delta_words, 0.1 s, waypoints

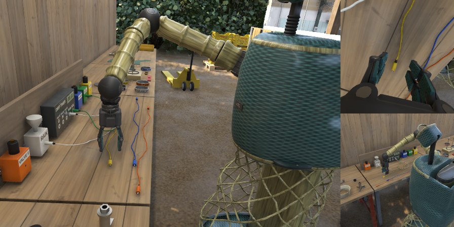R -193 505 884, 2 100 -7, 97 0 22, 56. Base. Camera 575, 3 37 93, 100 -9 0

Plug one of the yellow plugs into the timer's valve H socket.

R right 1 down 10 near 3 tipaway 0
